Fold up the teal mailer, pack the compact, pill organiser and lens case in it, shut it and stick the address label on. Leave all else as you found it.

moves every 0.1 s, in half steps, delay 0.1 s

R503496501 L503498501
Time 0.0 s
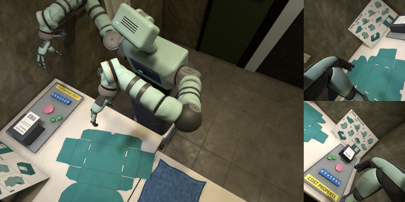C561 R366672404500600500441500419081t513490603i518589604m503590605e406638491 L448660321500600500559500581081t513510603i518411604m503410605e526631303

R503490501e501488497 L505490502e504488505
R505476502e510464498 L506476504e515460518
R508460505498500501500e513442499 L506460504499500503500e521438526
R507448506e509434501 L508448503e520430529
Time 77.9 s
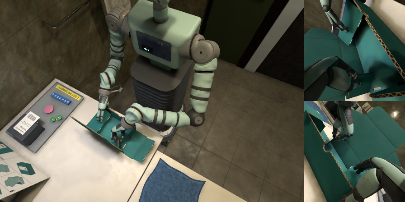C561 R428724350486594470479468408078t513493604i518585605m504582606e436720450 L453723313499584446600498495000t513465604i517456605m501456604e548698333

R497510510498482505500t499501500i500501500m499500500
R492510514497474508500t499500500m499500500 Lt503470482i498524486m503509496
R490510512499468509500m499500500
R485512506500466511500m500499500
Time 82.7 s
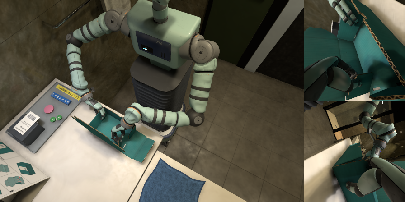C561 R421728349503585447585470456013t514531603i519557605m504558604e384678448 L453724313501584446600497496000t513466604i517456605m504457604e547698333

Rt502525487i499479492m500494498
Lm502506497
Rt503527486i500478491
hold
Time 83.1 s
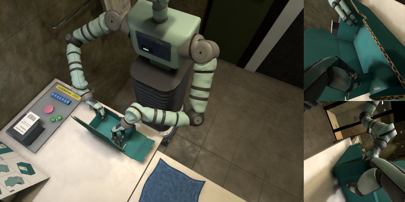C561 R421728349503585447585470456012t514532602i518556605m504557604e384678448 L453724313501584446600497496000t513466604i517456605m502457604e547698333

Rt502526487 Lm501507496
R505502496t501521491i500483494m500497499
R504512494499496498500t501517493i500485495m500498499
R502514495t500514494i500487495m500499499
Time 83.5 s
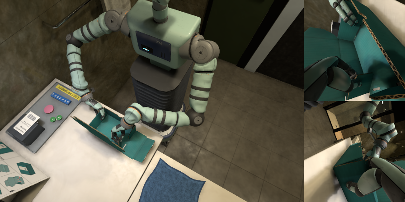C561 R420729348503585447585470456012t513532603i517556605m504557604e384679448 L453724313501584446600497496000t513466604i517456605m503457604e547698333

R502518495t500512496i500489497
R502524495t500510496i500490497m499500500e506514493
R502528495t502511496e509516495
Rt502511497i500492498m500501501
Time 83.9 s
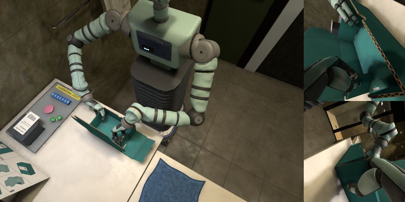C561 R421731348504585447585469457012t511531602i517554604m503557603e384680447 L453724313501584446600497496000t513466604i517456605m503457604e547698333

R501524497t503511497
Ri500495499
Rt503511497
hold
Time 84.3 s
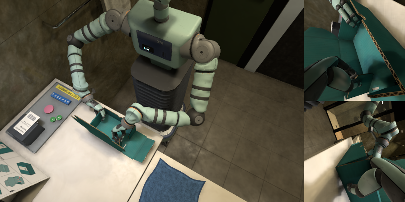C561 R421731348503585448585470456012t510530603i517551604m504558604e384680447 L453724313500584446600497496000t513466604i517456605m503457604e548698333

hold
hold
R501512497496498501500t504510497i500497499
R501504497499498503500t502504499i500499500
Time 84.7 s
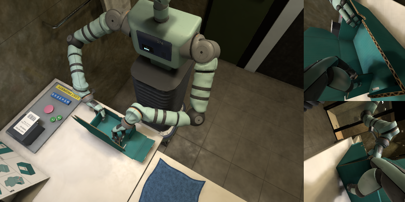C561 R421732348503585448585470455012t510530603i517551604m504558604e384680446 L453724313500584446600497496000t513466604i517456605m503457604e547698333

R501498497500498504500t500499500i500501500
R503492497500500504500i500501500m500501500
R503488497500500504500t499498500i500501500m500502500
R504484499501500504500t502497501i501503501m500499501
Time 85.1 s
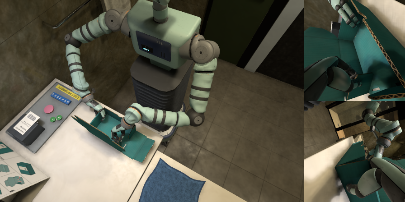C561 R421731348499586449585474455016t511528603i517553604m504558604e383677445 L453724313501584446600497496000t513466604i517456605m503457604e547698333

R503486501500500500500t502497501m500497501 L503506497
hold
R503496501m500495500
R502496499499498498500m500497500 Lt502470483i497524485
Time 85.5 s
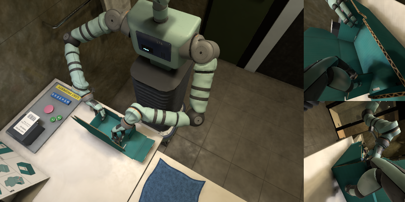C561 R421729348499586449585474455019t512525604i518557605m504557605e382675445 L453724313501584446600497496000t513466604i517456605m503457604e547698333

R500496500497498497500t501512497i499491498m500496499
Rt503525490i499483494m500492496
R501498502499498496500t504533484i499478491m500489495 Li497523486
R502496499496496495500t504528485i499484492
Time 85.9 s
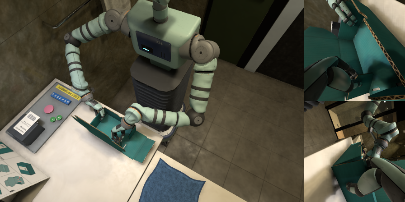C561 R420729348501585448585472456005t513532603i518549603m504551604e383676446 L453724313501584446600497496000t513466604i518456605m503457604e547698333

Rt503527485i498484493m500493497
hold
Rt504527485m501493497
hold
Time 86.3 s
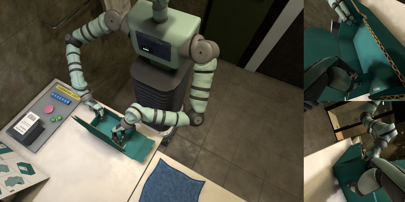C561 R420729348503585447585471457004t512532603i514548603m503550603e383678447 L453724313501584446600497496000t513466604i518456605m503457604e547698333

R504496499t504525487i503486494m501494497
R504504499t503519491i503490496m500496498
R506512500t502515494i502493498m500498499
R506518500t502512496i500495499
R504524500499498498500t502510497i500497499m500499500
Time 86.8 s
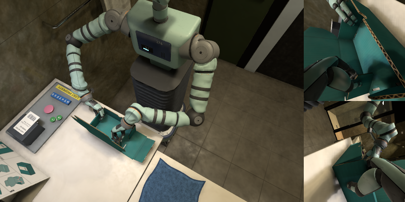C561 R420729348503585447585470457005t512532603i518548604m504550603e384678447 L453724313501584446600497496000t513466604i518456605m503457604e548698333

R504528499t503508497
R504530499t504508497i499497499m499500500
R502526499t504508498i499498500
Rm500501500
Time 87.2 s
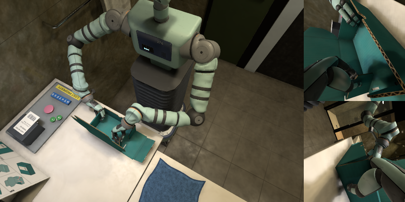C561 R421731348503585448585470456007t509529603i518548603m504550604e384680446 L453724313500584446600497496000t513466604i518456605m503457604e547698333

Rt504508498
Ri500499499
Rt504508498
hold
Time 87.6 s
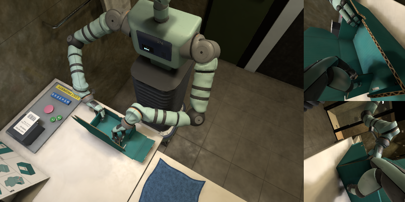C561 R421732348503586448585470456008t509529603i517549604m504551604e384680446 L453724313500584446600497496000t513466604i518456605m503457604e547698333

Ri500499500
Rt504511497i500497499m500499500
R500520500t506521492i500490497m500496499
R500522500t507531485i500483493m500492497
R500524500t507531484
Ri497487493
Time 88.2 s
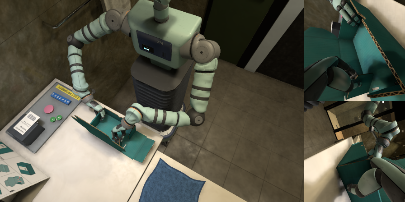C561 R421732348503586448585471456005t509530603i520546603m504548603e384680446 L453724313500584446600497496000t513466604i518456605m503457604e547698333

Ri493490495
Ri495488494
Ri499486493
hold
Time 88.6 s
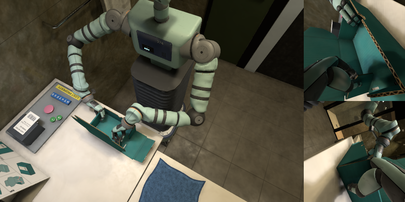C561 R421732348502586449584471455004t508530603i517546603m503548603e384679446 L453724313500584446600497496000t513466604i518456605m503457604e547698333

hold
R500524500t507524489i498491495m500497498
R500526500t506518493i498495498m500499499
Rt505514495i498497499m500501500
Rt505511497i499498500
Rt505509498i499499500m500501501
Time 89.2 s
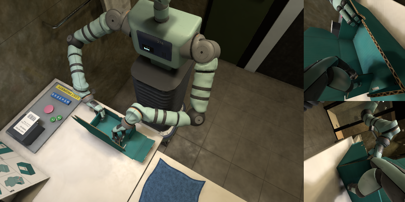C561 R421732348502586449584471455005t509530603i518547603m503549603e384680446 L454724313500584446600497496000t513466604i518456605m503457604e547698333

Rt505508498i499500500m500502501
Rt505507498
Ri500501500
Rt504506499
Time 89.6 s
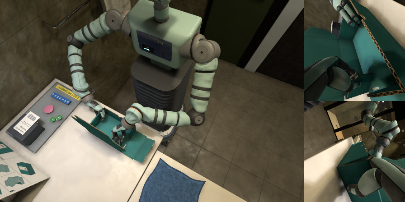C561 R421732348503586449585471455008t509529603i517549604m503551604e384680446 L454724313500584446600497496000t513466604i518456605m503457604e547698333

R500526500t504506499 Lt502470483i497524485m501506497
R500524500t503504499
R500516500494498502500t501502499
R500508500495500504500t500500499i499500500
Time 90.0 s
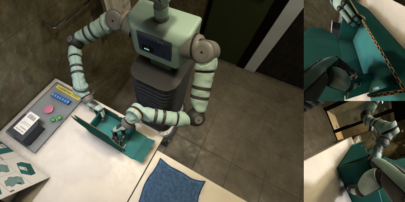C561 R421732348504586449585470456010t509528604i517550604m503551604e385680446 L453724313500584446600497496000t513466604i518456605m504457604e547698333

R502500499498500505500t500499500i500501500m500502500
R502492499498500507500t500499500i500502500m500503500e492482495
R502486499500500506500t500498500i500503500m500503500e489476493
R504482499500502504500t503501501i501504501m500499501e490478495
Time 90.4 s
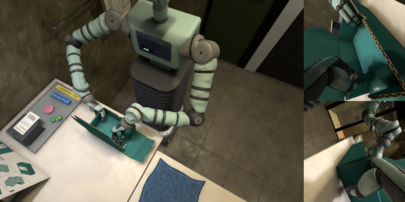C561 R421731348500586449585473455013t509527603i517551604m503553604e383677445 L453724313501584446600497496000t513466604i518456605m504457604e547698333

R503486501t503503501i501503501m500497501
R501492502498498501500i501503501m500501501
R500496500499498498500t502505499i500498500m500498499
R500496500499498496500t503518493i499488496m501493496
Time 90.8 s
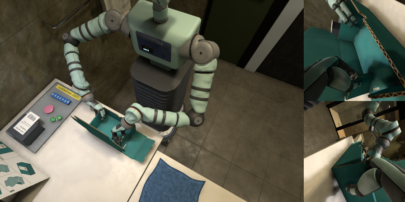C561 R421729348498586449585475455016t512527605i518556605m503554606e382674445 L453724313501584446600497496000t513466604i518456605m504457604e547698333

R503496501t504529485i499480492m501487494
R503496501497498499500t504530484i499481492m501488495
R502496499497498497500t503527485m500490496
R502496499495498493500
